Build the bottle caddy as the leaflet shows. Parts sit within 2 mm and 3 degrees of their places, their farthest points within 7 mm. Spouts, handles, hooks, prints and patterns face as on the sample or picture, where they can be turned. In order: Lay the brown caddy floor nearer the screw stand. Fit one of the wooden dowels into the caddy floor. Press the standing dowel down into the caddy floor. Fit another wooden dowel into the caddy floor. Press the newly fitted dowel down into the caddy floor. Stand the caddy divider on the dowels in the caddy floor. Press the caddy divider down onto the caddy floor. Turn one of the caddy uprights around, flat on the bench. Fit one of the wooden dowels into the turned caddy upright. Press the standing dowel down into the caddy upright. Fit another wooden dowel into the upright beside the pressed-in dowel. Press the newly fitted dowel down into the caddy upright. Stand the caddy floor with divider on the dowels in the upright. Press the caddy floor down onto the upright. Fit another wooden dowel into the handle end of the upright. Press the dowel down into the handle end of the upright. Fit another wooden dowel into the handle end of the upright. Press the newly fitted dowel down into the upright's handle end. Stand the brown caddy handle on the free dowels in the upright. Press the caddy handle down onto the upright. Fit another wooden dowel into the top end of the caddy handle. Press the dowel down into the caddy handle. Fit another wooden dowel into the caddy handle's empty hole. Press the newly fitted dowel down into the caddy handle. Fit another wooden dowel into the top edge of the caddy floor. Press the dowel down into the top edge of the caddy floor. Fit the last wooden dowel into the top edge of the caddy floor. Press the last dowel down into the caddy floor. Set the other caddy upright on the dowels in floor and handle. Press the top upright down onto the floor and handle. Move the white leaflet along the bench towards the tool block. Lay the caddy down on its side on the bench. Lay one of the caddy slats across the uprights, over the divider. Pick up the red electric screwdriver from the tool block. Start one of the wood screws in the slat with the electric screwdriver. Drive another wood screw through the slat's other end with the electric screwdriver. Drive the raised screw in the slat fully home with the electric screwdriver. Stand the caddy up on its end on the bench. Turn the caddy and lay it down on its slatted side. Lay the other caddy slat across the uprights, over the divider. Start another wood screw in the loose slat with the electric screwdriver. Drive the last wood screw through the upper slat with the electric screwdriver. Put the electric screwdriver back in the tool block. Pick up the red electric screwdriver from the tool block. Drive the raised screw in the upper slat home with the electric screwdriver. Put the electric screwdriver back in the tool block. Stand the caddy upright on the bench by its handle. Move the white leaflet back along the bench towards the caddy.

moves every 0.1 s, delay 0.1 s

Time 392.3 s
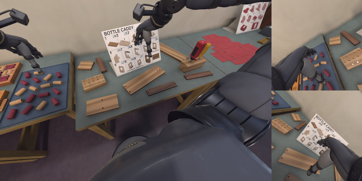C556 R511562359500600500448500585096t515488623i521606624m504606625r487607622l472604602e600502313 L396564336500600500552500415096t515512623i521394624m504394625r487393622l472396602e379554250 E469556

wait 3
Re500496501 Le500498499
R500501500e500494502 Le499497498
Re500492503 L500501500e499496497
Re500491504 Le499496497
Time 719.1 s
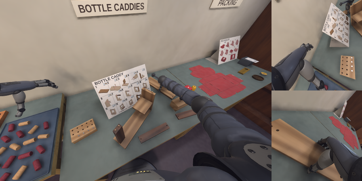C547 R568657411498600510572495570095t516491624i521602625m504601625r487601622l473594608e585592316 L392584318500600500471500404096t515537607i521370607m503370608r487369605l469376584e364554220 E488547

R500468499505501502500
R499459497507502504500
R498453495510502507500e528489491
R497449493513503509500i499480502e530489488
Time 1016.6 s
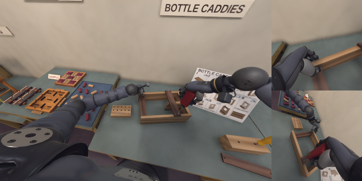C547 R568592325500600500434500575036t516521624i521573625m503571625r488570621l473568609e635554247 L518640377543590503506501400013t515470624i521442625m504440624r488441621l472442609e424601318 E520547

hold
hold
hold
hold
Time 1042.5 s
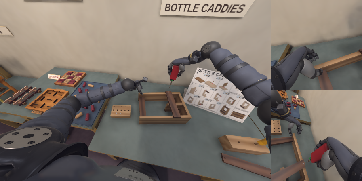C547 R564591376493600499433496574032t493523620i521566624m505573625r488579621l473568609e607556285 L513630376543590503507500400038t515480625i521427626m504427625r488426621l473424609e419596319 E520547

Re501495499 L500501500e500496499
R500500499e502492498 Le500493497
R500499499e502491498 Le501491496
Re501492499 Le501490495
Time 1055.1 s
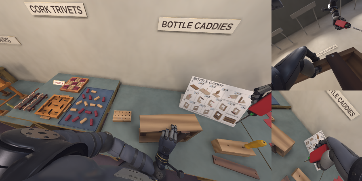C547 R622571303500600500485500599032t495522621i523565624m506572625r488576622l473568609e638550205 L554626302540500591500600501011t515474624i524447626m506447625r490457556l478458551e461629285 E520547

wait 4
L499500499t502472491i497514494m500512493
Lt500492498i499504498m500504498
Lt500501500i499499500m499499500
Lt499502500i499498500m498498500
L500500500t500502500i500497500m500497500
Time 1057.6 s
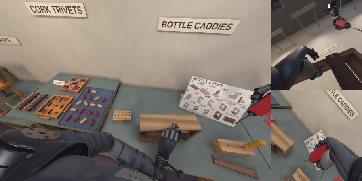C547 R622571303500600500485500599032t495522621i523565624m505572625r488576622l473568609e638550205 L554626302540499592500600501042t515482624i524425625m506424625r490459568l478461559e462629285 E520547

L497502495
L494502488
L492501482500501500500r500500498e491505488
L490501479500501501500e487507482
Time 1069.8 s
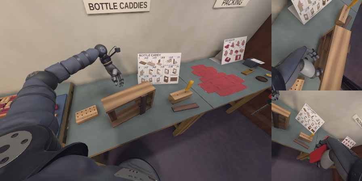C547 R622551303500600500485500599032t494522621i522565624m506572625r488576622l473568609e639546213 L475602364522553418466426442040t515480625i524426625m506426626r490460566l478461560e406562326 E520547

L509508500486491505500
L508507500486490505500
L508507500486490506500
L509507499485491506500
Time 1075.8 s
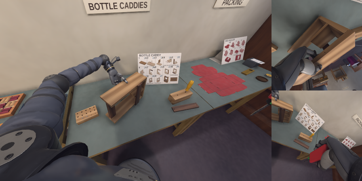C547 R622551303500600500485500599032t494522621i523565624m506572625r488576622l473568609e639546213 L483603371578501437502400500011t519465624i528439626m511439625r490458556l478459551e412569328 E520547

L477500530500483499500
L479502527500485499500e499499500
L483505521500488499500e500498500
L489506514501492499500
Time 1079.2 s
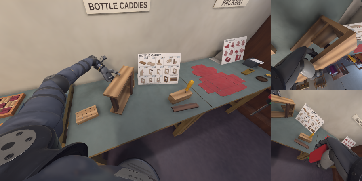C547 R622551303500600500485500599032t495522621i523565624m506572625r488576622l473568609e639546213 L471607390593499463500400501042t515481624i524424625m508424625r490461563l478460557e412570329 E520547

Lr500499506l500500502
hold
hold
L499500500l501501501
L496500502
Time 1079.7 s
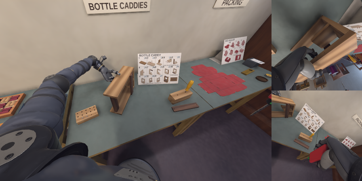C547 R622551303500600500485500599032t495522621i523565624m506572625r488576622l473568609e639546213 L471607390593499463500400501043t515482624i524424625m507424625r490460568l478461559e413570329 E520547

L490500504r499500499
L484500506r500500498
L479500508r500500498
L477499508
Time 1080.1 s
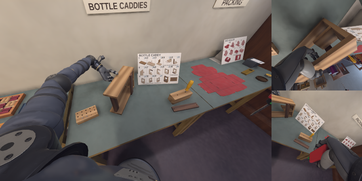C547 R622551303500600500485500599032t495522621i523565624m506572625r488576622l473568609e639546214 L465607392593499463500400501043t515482624i524424625m507424625r490460567l479461559e416569331 E520547

L475494505501500499500t500495500i500502500m500502500r500500498
L474488502502499499500t500499500i500501500m500501500r500500499
L473480497503499498500t500495500i500503500m500503500r500500499
L474474492503499498500t500501500i500500501m500500501
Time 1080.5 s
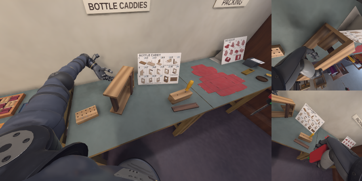C547 R622551303500600500485500599032t495522621i523565624m506572625r488576622l473568609e639546213 L454603393593499464498400499039t515480624i524426625m506426625r490460566l479461559e415567331 E520547

L483476490502497499500i500499500m500500501
L495485491501496500500i500499500m500499500
L510501496499496501500
L520516502498496502500
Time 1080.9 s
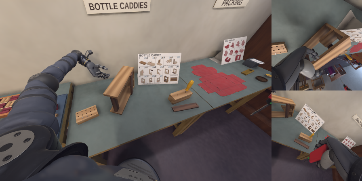C547 R622551303500600500485500599032t495522621i523565624m506572625r488576622l473568609e639546214 L451597391595499468498400497040t515480624i524425625m507426625r490460566l479461559e404565325 E520547

L523525505497497502500e508506503
L520526505
L515519504
L509512502
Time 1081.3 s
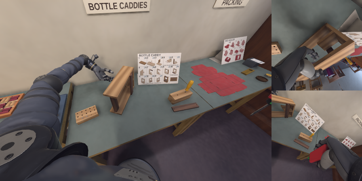C547 R622551303500600500485500599032t495522621i523565624m506572625r488576622l473568609e639546213 L460607392596500471500400500040t515480624i524425626m507426625r490460566l479461559e408569326 E520547

L504505500
hold
hold
L499500500
hold
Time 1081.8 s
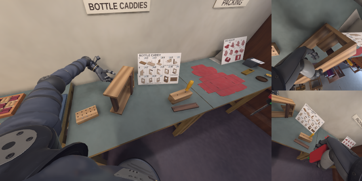C547 R622551303500600500485500599032t495522621i523565624m506572625r488576622l473568609e639546213 L461608393596500471500400500040t515480624i524425626m507426625r490460566l479461559e409569327 E520547

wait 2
L502499499500499501500
L506499498
L510500496
L514500495
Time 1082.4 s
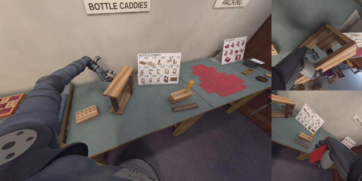C547 R622551303500600500485500599032t495522621i523565624m506572625r488576622l473568609e639546214 L463608392596501472501400500040t515480624i524425626m507426625r490460566l479461559e407569326 E520547

L516500495
L517500495
L517500495
L517500495
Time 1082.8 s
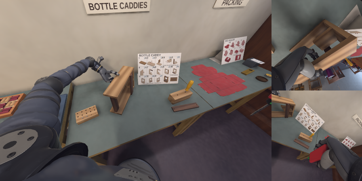C547 R622551303500600500485500599032t495522621i523565624m506572625r488576622l473568609e639546214 L470608390596501472501400500040t515480624i524425626m507426625r490460565l479461559e406570325 E520547

L513499495r500500501
L511499497
L506499498
hold
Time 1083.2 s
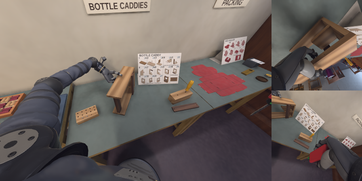C547 R622551303500600500485500599032t495522621i523565624m506572625r488576622l473568609e639546214 L475608389596501472501400500040t515480624i524425626m507426625r490460566l479461559e406570325 E520547

hold
Lt500496500i500505500m500504500
Lm500505500
Lt500496500i500505500m500505500
Lt500497500i500506500m500505500
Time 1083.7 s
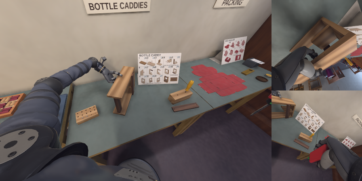C547 R622551303500600500485500599032t495522621i523565624m506572625r488576622l473568609e639546213 L474608389596501472501400500032t515477624i524430626m506429625r490460566l479461559e406570325 E520547

Lt500497500i500505500m500505500
Lt500497500i500506500m500505500
Lt500497500i500506500m500505500
Lt500497500i500506500m500505500
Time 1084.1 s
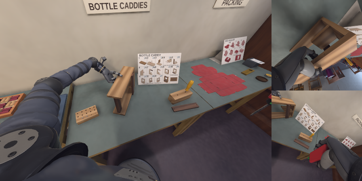C547 R622551303500600500485500599032t495522621i523565624m506572625r488576622l473568609e639546213 L474608389596501472501400500023t515474624i524436626m506435625r490460566l479461559e406570325 E520547

Lt500496500i500506500m500505500
Lt500496500m500505500
L502499500t500496500i500501499m500506499
Lt500495499i499506498m500503498
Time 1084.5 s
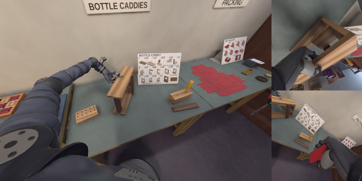C547 R622551303500600500485500599032t495522621i523565624m506572625r488576622l473568609e639546213 L475608389596501472501400500015t515471624i524441626m507441626r490460566l479461559e406570325 E520547

Lt502481494i498512496m499509495r500499498l500499498
Lt503469487i497518493m499515492r500500497l500500497
Lt504466484i496519492m499516491l501500497
Lt504465484i495520491m498517491r500500497l501499498
Lr500500497l501499498
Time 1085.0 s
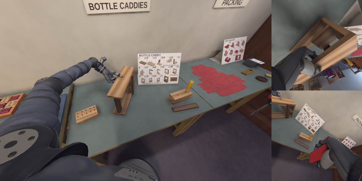C547 R622551303500600500485500599032t495522621i523565624m506572625r488576622l473568609e639546214 L475608389596501472501400500012t515468624i524442626m508442625r490460563l479461556e406570325 E520547

Li498521491l500500498
Lr500500497l500500498
hold
L500498498499500500500m505517492r500499497l500499498
L499494499
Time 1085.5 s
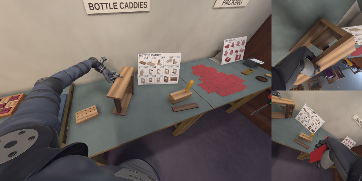C547 R622551303500600500485500599032t495522621i523565624m506572625r488576622l473568609e639546213 L475608389596501472501400499011t510468624i516442625m500442625r491460559l479460553e406570325 E520547

L497490501500502500500
L491487504500505500500t508467485i503522491m505518491r499499499l500499499
L485486505500507500500
L484494505500508500500
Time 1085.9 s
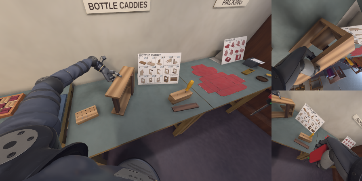C547 R622551303500600500485500599032t495522621i523565624m506572625r488576622l473568609e639546213 L472606390595502468502400500011t516467624i524440626m507440626r490459557l479459552e409569326 E520547

L486500503500507499500t499469485i492522490m495519490r500499499l500499499
L493503501
Rt514533492i497484495m499488496r501494498 L498503499501502499500
Lt501467484i492520491r500499500
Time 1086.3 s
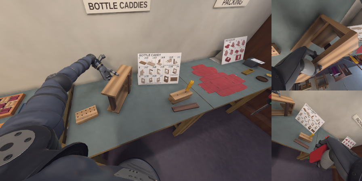C547 R622551303500600500485500599032t495522621i523565624m506572625r488576622l473568609e639546213 L467608391592502460502400500011t517468624i527442626m511441625r490458556l478458551e416569330 E520547

L500499497
hold
Rr501495499 Lt504469486i499523491
hold
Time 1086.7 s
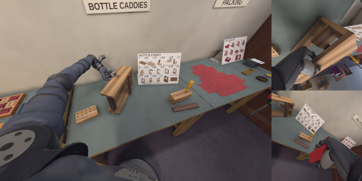C547 R622551303500600500485500599032t495522621i522566624m506572625r488576622l473568609e639546213 L467608391591502460502400500011t515467623i520441626m509441626r490457556l478458551e416569330 E520547

hold
L500497500
L500496501499500501500
hold
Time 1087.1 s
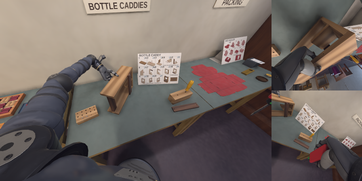C547 R622551303500600500485500599032t495522621i522566624m506572625r488576622l473568609e639546213 L467608391592502460502400500011t515467624i521441626m509441626r490457556l478458551e416569331 E520547

L501496499
hold
Lt504468485i499522490m496520489
hold
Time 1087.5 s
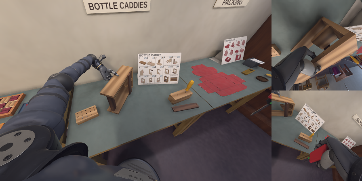C547 R622551303500600500485500599032t495522621i522566624m506572625r488576622l473568609e639546213 L467608392592503460503400500011t515467624i521441626m508440626r490457556l478458551e417569331 E520547

L500496498500500499500
Lt506469486m501519490
hold
hold
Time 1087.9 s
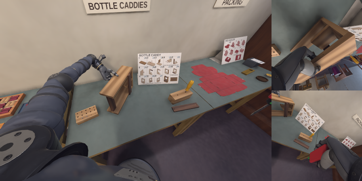C547 R622551303500600500485500599032t495522621i522566624m506572625r488576622l473568609e639546213 L467608391592502460502400500012t514467623i520440626m507440626r490457556l478458551e416569330 E520547

Lt505469486i500523490m498520489
Lt504470487
L501499499t502485495i501512496m498510496
Lt501500500i502499500m499500500
L500498498t500501500i501498500m500498500
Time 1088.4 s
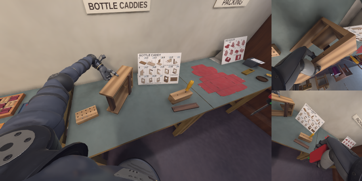C547 R622551303500600500485500599032t495522621i522566624m506572625r488576622l473568609e639546213 L467608392592502460502400500012t514468624i520441626m507440626r490457556l478458551e417569331 E520547

Rt513532492i498483494 Lt500502500i499497500m500497500
Lt500504500i499497500m500497500
Lt500508500i500492499m500492499r500501502l500501502
Lt501513501i501486499m500486499r500503504
